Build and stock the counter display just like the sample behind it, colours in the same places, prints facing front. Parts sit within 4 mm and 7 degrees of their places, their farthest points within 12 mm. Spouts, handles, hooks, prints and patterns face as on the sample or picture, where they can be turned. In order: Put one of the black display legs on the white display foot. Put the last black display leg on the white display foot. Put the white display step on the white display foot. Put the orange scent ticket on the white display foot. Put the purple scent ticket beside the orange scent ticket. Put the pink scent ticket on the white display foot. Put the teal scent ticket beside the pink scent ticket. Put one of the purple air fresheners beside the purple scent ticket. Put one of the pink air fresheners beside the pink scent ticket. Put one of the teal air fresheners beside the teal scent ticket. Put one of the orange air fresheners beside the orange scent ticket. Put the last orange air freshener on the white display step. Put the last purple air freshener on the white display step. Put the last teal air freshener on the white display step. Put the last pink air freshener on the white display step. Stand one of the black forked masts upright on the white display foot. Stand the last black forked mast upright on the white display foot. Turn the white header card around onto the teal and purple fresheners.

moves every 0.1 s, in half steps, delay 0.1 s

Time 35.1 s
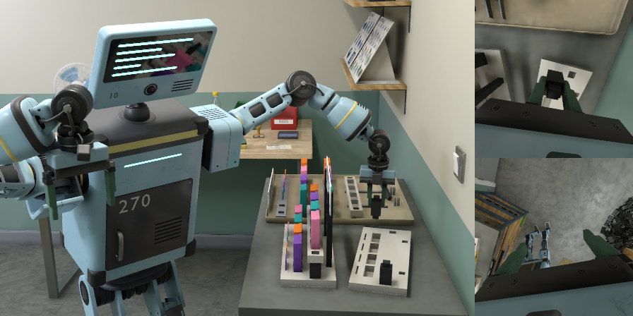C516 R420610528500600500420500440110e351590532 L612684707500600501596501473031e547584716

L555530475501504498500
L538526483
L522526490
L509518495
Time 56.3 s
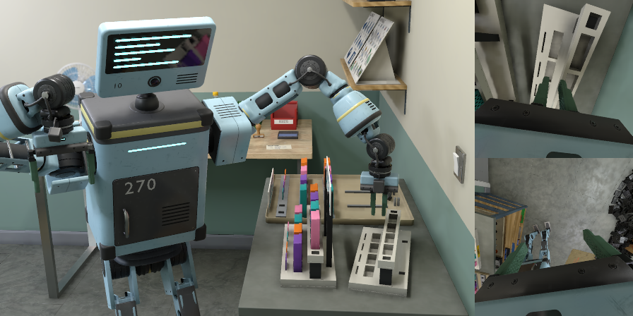C516 R399610567500600500409500458110e333590584 L604678681501600501596500472017e556570704

L466498605500498500500
L466500605502496501500
L468500604
L466498602501496498500
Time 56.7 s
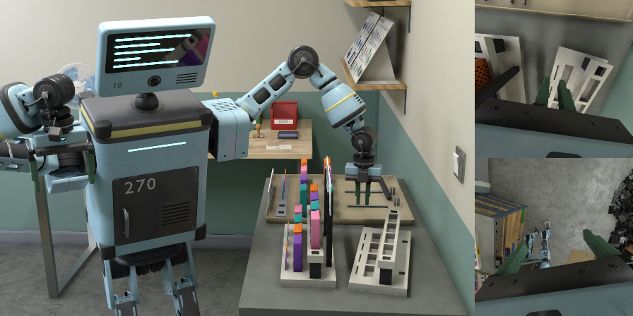C516 R399610567500600500409500458110e333590585 L597678701501600501597500474017e550564719

L466498602
L468498604502498501500e469488550
L468498604502498501500e470492548
L466498602502496501500e466494553
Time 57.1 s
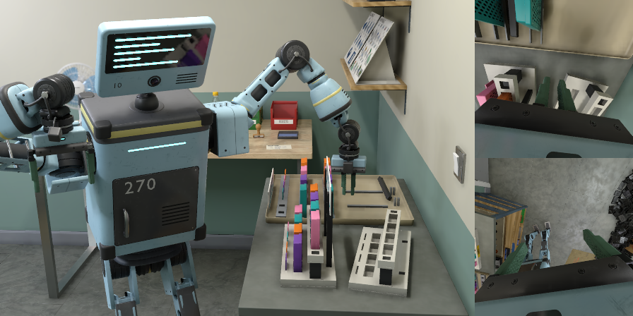C516 R399610567500600500409500458110e333590585 L589677726501600501597500476017e543561731

L469496602e465498554
L468498604500498500500e463502553
L468498604500496500500e462502554
L466496602
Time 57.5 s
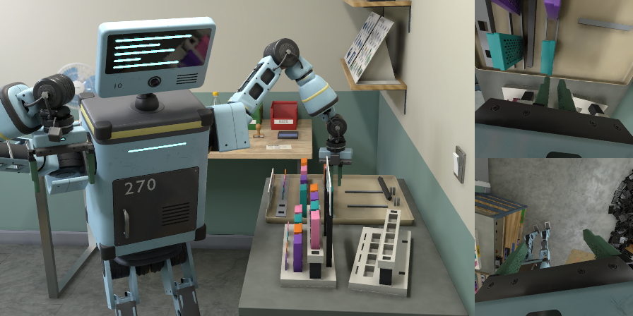C516 R399610567500600500409500458110e333591584 L581677749501600501598500478017e535560743

L466496602502498501500
L466496602502496501500
L468494604
L468496604501498498500
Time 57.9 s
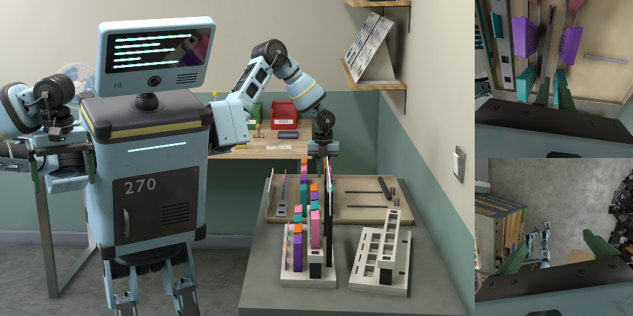C516 R399610567500600500409500458110e333590585 L574676771500600501598500481017e526562756

L468496604501498498500
L467496601500496500500e473520532
L467496601502496501500e490516518
L469496602e495520519
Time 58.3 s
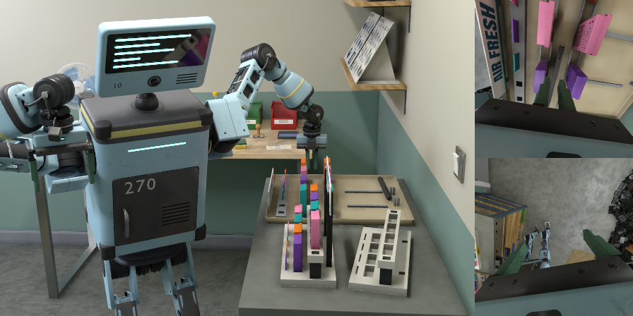C516 R399610568500600500409500458110e333590585 L566675794501600501598500483017e517566765

L468496604500498500500e484530531
L468496604500496500500
L466496602
L466498602502498501500
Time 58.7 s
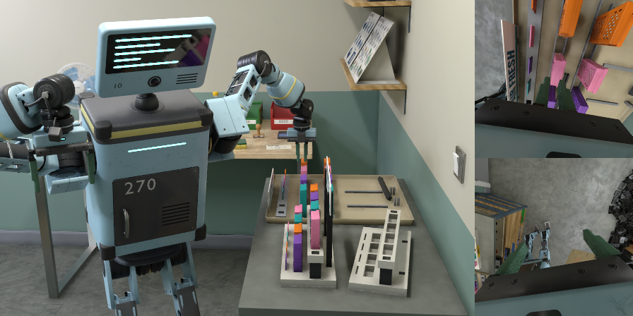C516 R399610567500600500409500458110e333590584 L559674817500600501599500485017e514573772

L466504602
L469512599501496498500
L472532592
L476552582
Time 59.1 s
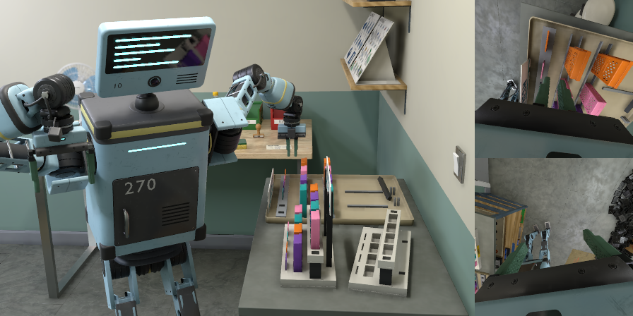C516 R399610567500600500409500458110e333590585 L552675836500600501599500486017e509586780

L481566565502498501500e504612527
L487568549e506614515
L493552530e506588505
L496532517e508556499
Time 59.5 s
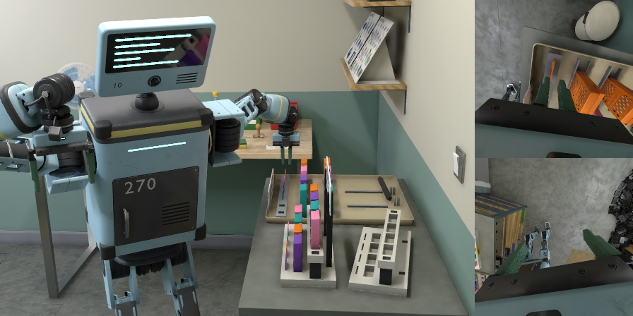C516 R399610568500600500409500458110e333590585 L547689851500600501599500488017e510611786

L498514509e504526498
Le501508498
hold
hold
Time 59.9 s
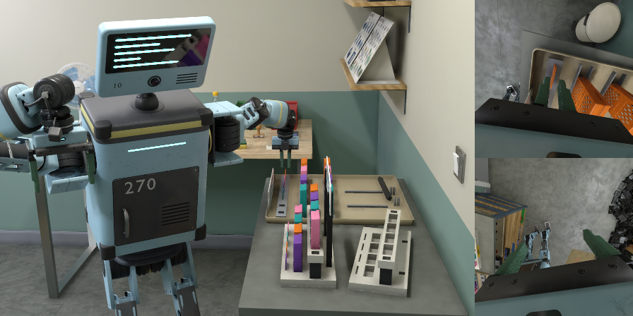C516 R399610567500600500409500458110e333590585 L547692853500600502599500488017e511618786

hold
L499508502
L496518502502498501500
L499532502
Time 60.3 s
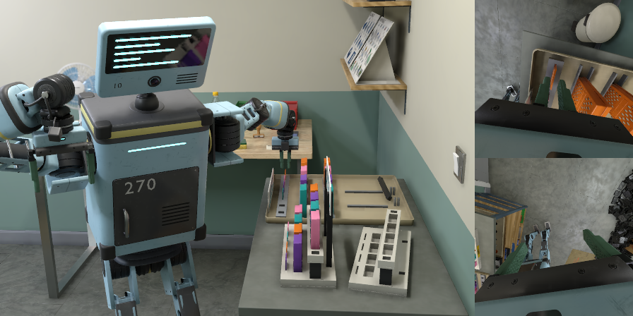C516 R399610567500600500409500458110e333590585 L547693853500600502599500488017e511619786

L500538500
L501534498e502534494
L500524500e500526494
Le501514498
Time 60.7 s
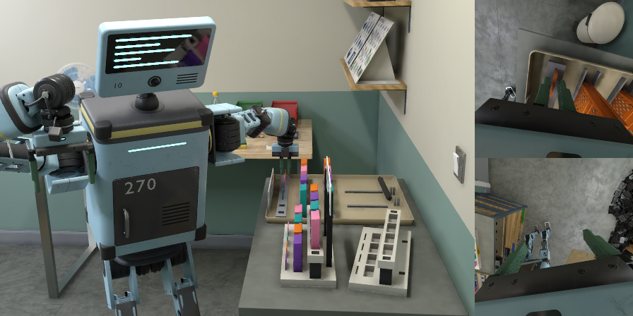C516 R400610567500600500409500458110e333590585 L547700853500600502599501489017e512626785

L500502500
hold
L500500500500500500483
hold
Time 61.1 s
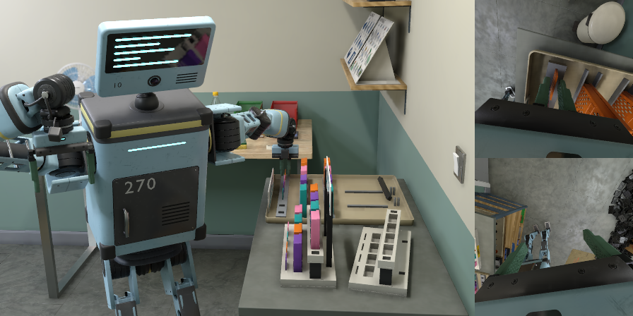C516 R399610567500600500409500458110e333590585 L546701853499600503599501489017e513627785

hold
hold
hold
hold
L500488500
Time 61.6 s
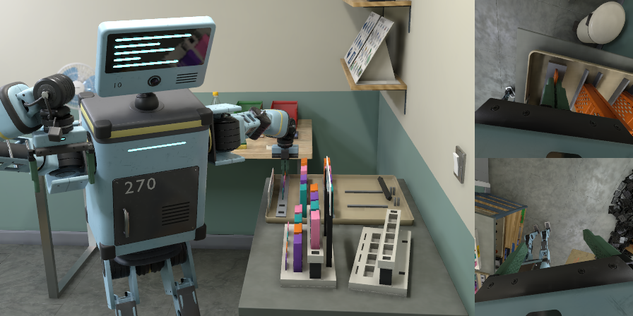C516 R399610567500600500409500458110e333590585 L546701853500600502599501489002e513627785

L500474500
L501456498
L504444493e469448508
L512436473500502500500e461424509
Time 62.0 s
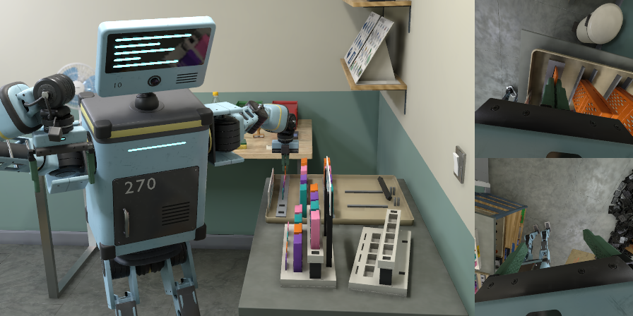C516 R399610567500600500409500458110e333590585 L547694853499600503599501489002e510622786

L520434454e474394499
L526432438e496376483
L529432428498502499500e510378469
L532434422e518390460
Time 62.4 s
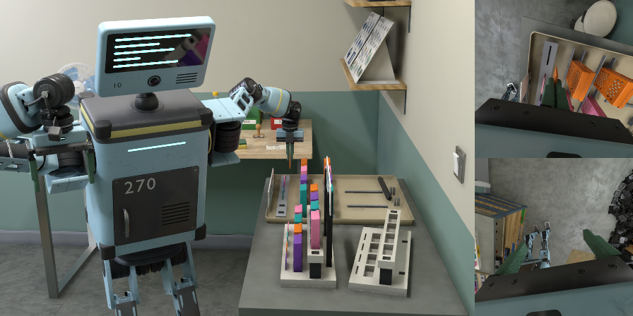C516 R399610568500600500409500458110e333590585 L552679842499600503599501488002e505600786

L533442418e522404456
L538456412497502500500e523418454
L542470407e525434455
L541486404500504500500
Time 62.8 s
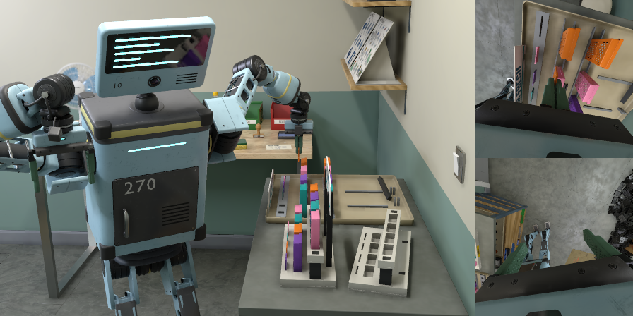C516 R399610567500600500409500458110e333590585 L559668824500600503599501486002e510578776

L543498403
L543502403498502499500
L543504403497502500500
L543504403499504502500
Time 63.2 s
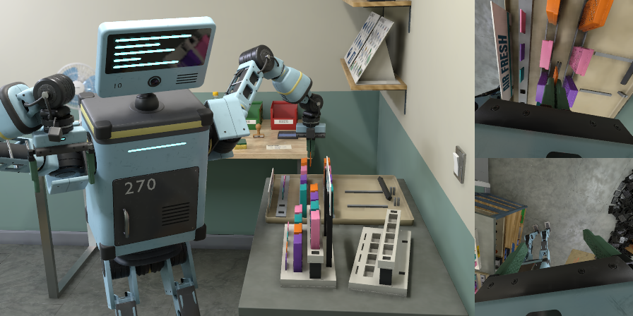C516 R399610567500600500409500458110e333590585 L569668802500600503599500484002e516568767

L543504403500504500500
L541504401
L541504401498502499500e539482454
L543504403498504499500
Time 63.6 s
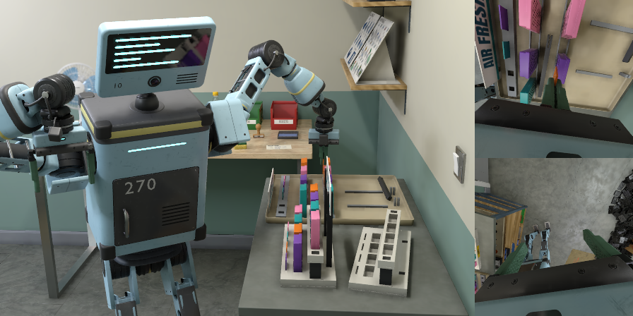C516 R399610567500600500409500458110e333590585 L578669780500600503598501482002e523563758

L541506404
L541512404500502500500
L541514404500504500500
L540518403
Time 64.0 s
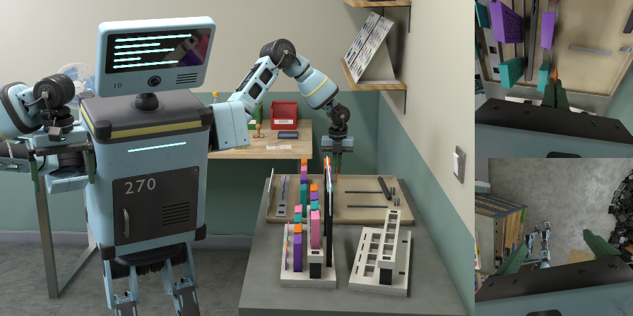C516 R399610567500600500409500458110e333590585 L586670762500600503598500480002e533561748

L540522403498502499500
L533524402498504499500
L523522402
L510520398500502500500e531504442
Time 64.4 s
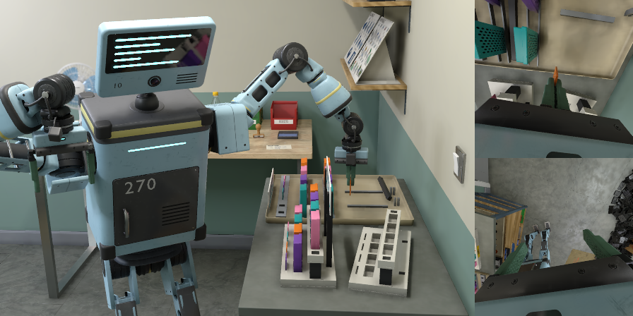C516 R399610567500600500409500458110e333590585 L595676738500600502597500477002e542563738

L498520397499502502500e527502439
L491520396499504502500
L488520396498504499500
L484522398
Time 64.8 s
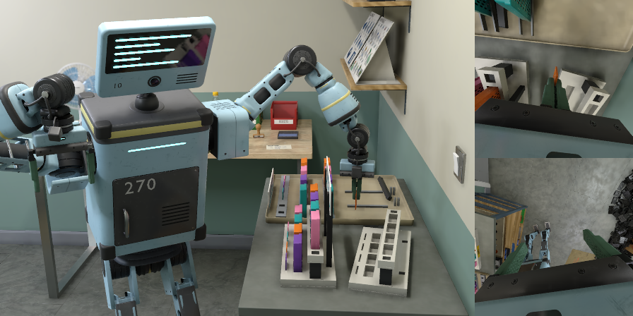C516 R399610567500600500409500458110e333590585 L595680715500600502597501475002e548564725

L484520398498502499500
L484518398500504500500
L484518398
L485520396
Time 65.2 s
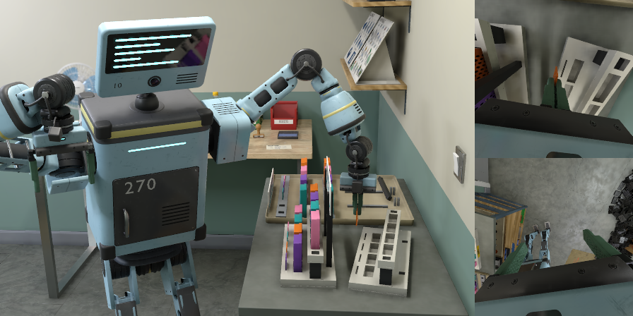C516 R399610567500600500409500458110e333590585 L592685692500600502596500473002e552565711

L485520396497504500500
L484520398e513524453
L483520402e517532467
L487518416500502500500e517530477
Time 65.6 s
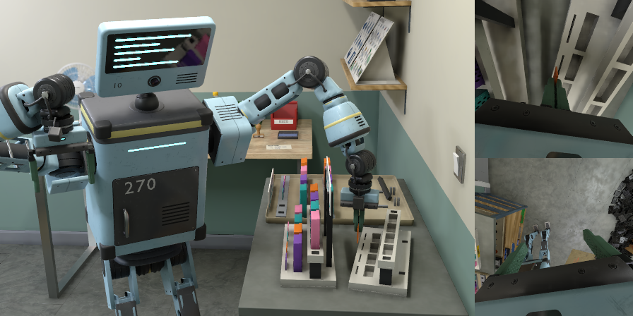C516 R399610567500600500409500458110e333590585 L589689669500600501596500472002e555569696

L492518435e515530482
L496516458498502499500e512522492
L496522483e511520496
L500512494e506510500
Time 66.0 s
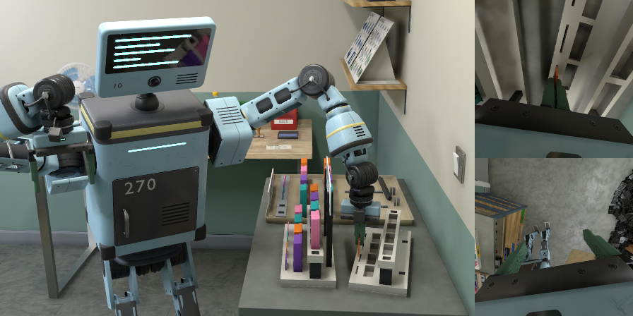C516 R399610567500600500409500458110e333590584 L587693657501600501595500470002e558575692

hold
hold
hold
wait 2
L500504500
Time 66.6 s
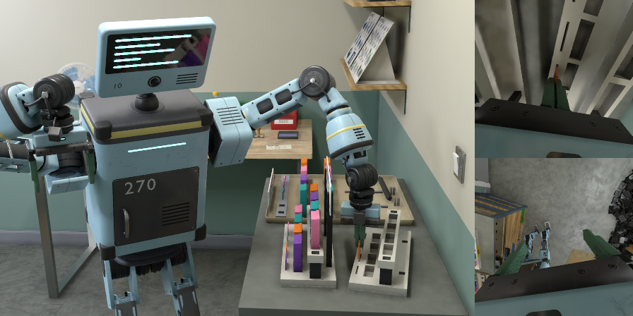C516 R399610567500600500409500458110e333590584 L587695657501600501595500470002e559577692

L503506500
L504508501
L503508500
L501510498
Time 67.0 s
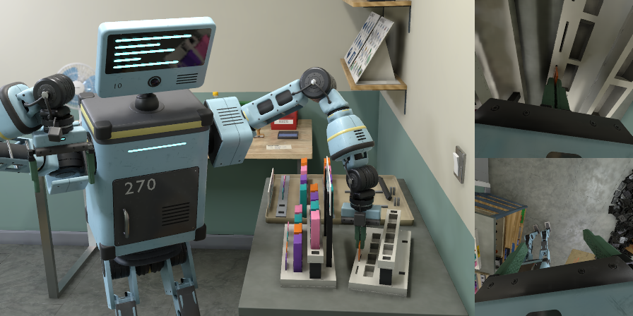C516 R399610567500600500409500458110e333590584 L587696657501600501595500470002e559578692

L500510500
L500510500
L500510500
L500510500
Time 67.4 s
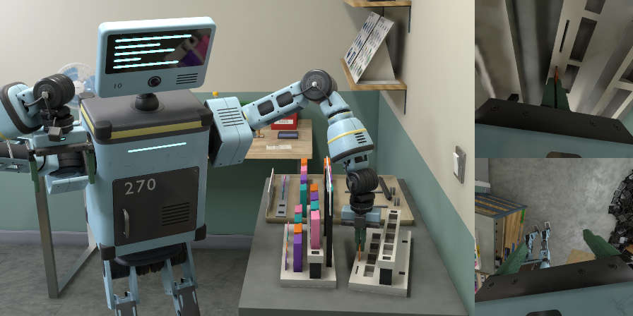C516 R399610567500600500409500458110e333590584 L588698657501600501595500470002e560579691

L500510500
L500510500
L500510500
L500510500
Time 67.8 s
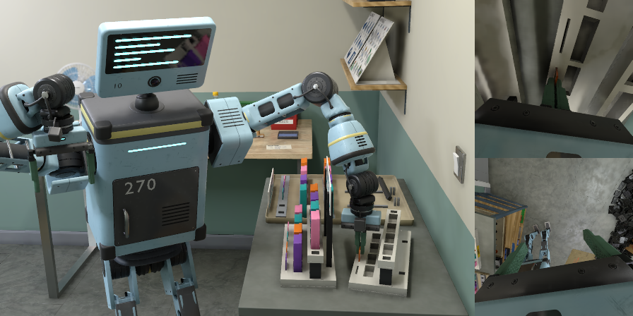C516 R399610567500600500409500458110e333590584 L588700657501600501595500470002e560581690

L500508500
L500504500
hold
hold
L500502500500500500511
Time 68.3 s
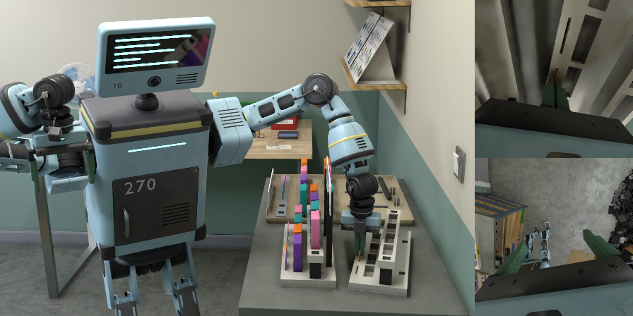C516 R399610567500600500409500458110e333590584 L588701657501600501595500470002e561582689

hold
hold
hold
L500494500500500500504
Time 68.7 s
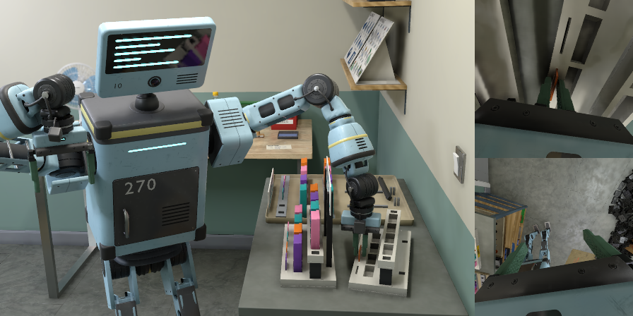C516 R399610567500600500409500458110e333590584 L588702657501600501595500470013e561582689

L500482500
L500466503
L500452506
L501446517
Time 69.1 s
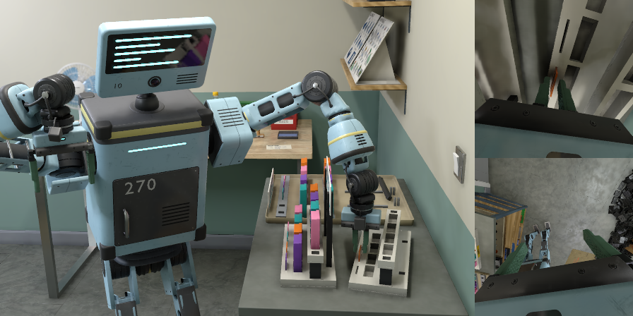C516 R399610567500600500409500458110e333590584 L588698657501600501595500470017e560579691

L504448532500498500500
L509462555
L514478577500498500500
L514488593500496500500e491484563
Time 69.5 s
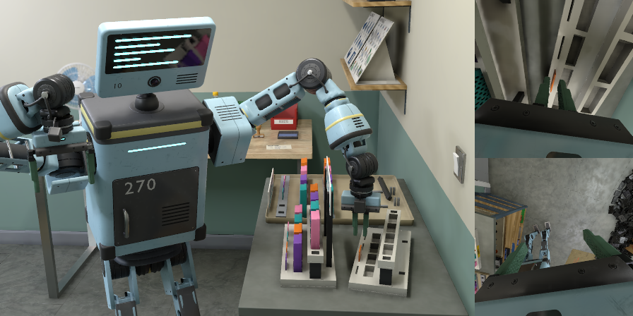C516 R399610567500600500409500458110e333590584 L588688662501600501596499471017e557572700

L514490601e487484565
L515492604500498500500
L515492604502496501500
L516492605
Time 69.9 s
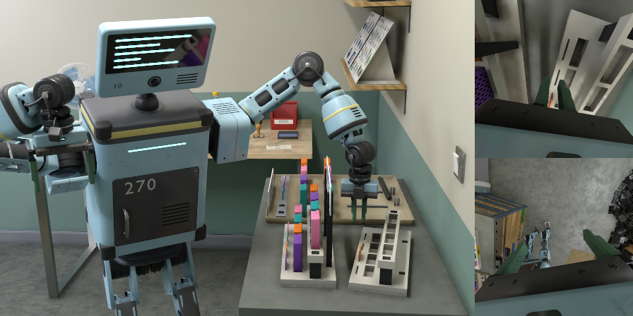C516 R399610567500600500409500458110e333591584 L591685686501600500596499473017e554569716

L516492605500496500500
L516492605
L516490605503496500500
L515492604503496500500
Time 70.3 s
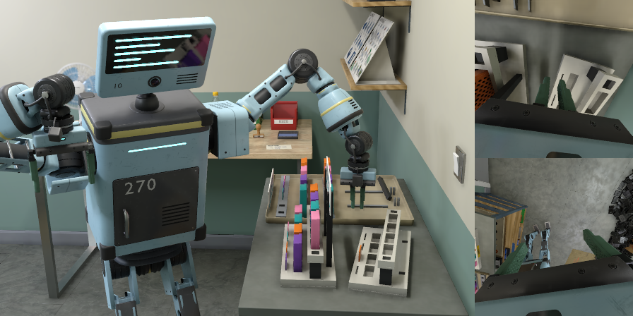C516 R399610567500600500409500458110e333590584 L595683709501600500597499475017e550568731

L515492604
L503490602500498500500
L487488599502496501500
L472488589502496501500e467486533
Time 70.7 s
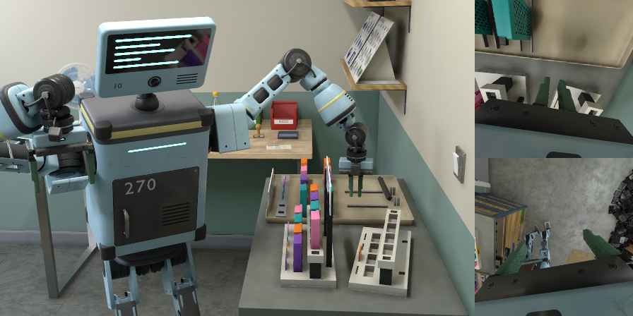C516 R399610567500600500409500458110e333590584 L597681729501600501597500477017e545569743

L461490574500496500500
L462492557
L472496536
L486496520
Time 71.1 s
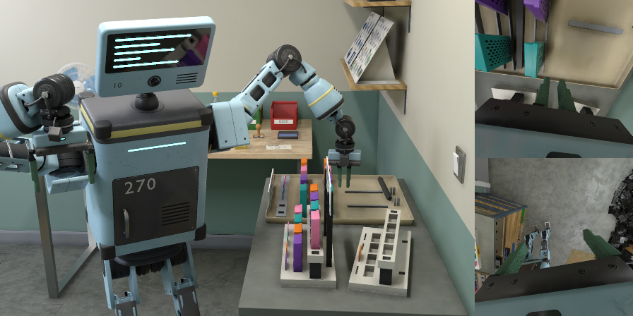C516 R399610567500600500409500458110e333590585 L589679748500600501598500480017e537567750

L495498506
hold
hold
hold
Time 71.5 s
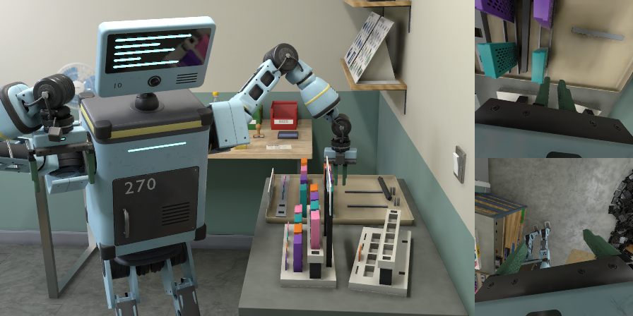C516 R399610567500600500409500458110e333590585 L587678751500600501598500480017e535566751

hold
B503498502
B512492509
B523483518
B533476525
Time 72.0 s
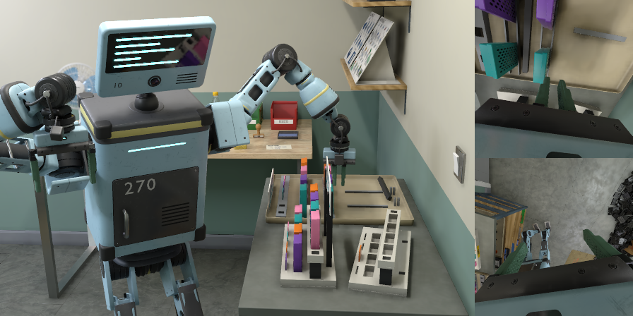C516 R400609566500600499410500457110e334590581 L587679751500600501598500481017e534566750

L498496490 B538473528
B539473529
B535476526
B526482520
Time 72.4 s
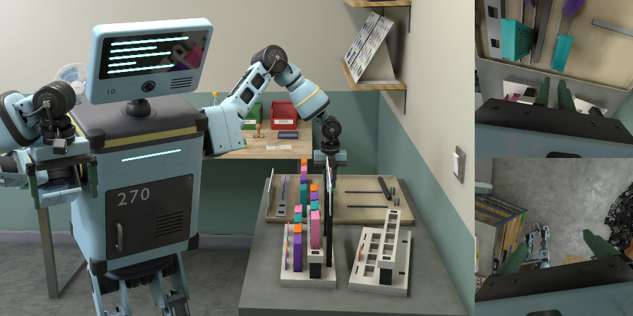C516 R408610541500600500414500449110e339590555 L576678743500600501600500490017e525566740

B515490512
hold
hold
hold
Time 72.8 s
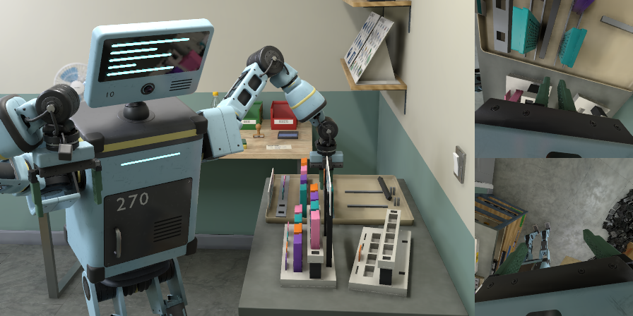C516 R411610533500600500416500446110e343590542 L573678740500600502600500493017e522566734

hold
hold
hold
hold
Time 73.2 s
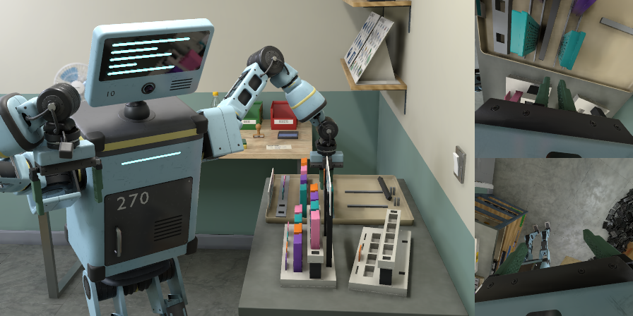C516 R411610534500600500416500446110e343590543 L574678741500600501600500493017e522566735

hold
hold
hold
L497492503
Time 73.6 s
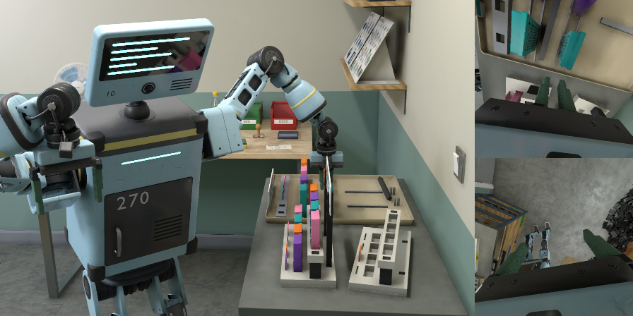C516 R411610535500600500416500446110e343590543 L574678741500600501600500493017e522566735

L495486512
L488488529
L480494549
L472498568500502500500
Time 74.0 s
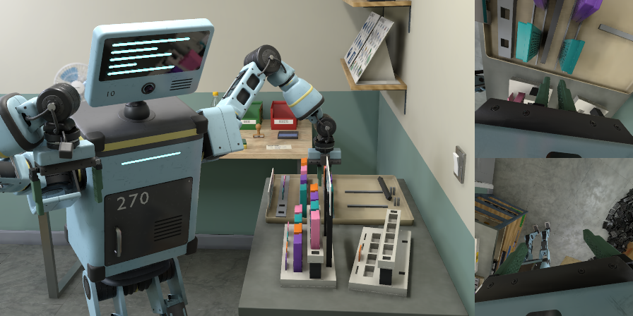C516 R411610534500600500416500446110e343590543 L572676744500600501600500493017e519565736

L465498583
L461500590500502500500
L461500593
L460500591500502500500
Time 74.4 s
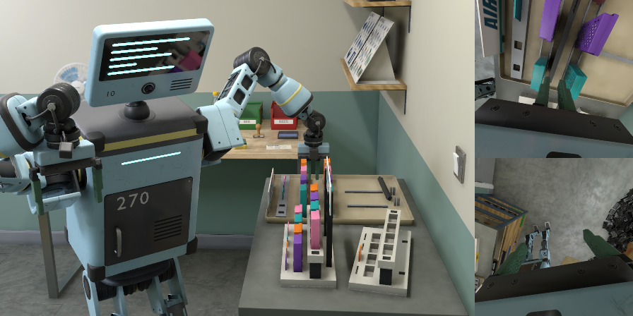C516 R411610534500600500416500446110e343590543 L565676761500600501600500492017e511568743

L460498591
L461500593502502501500
L461504593
L462512591503502500500
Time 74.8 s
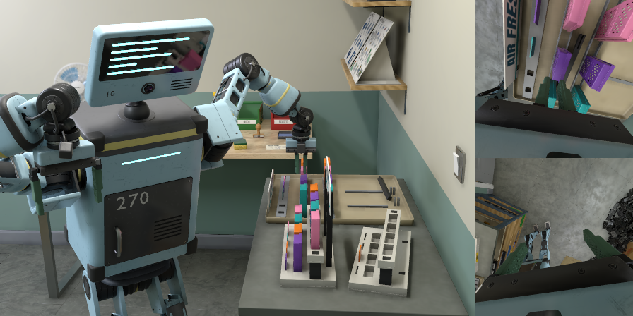C516 R411610534500600500416500446110e343590543 L556676781500600501600500491017e502573751

L462524588
L465540583500502500500
L468552575
L473554563
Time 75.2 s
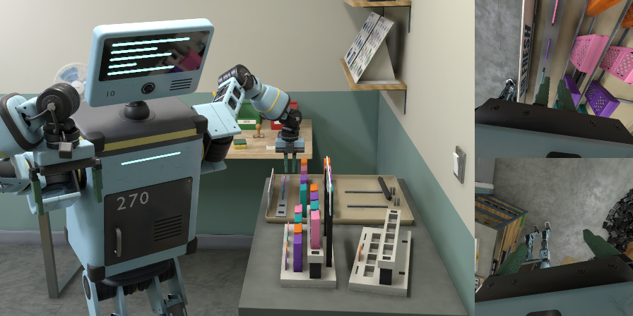C516 R411610534500600500416500446110e343590543 L546682803500600501599500489017e497584758

L479550550
L487536534
L493522520
L495510509
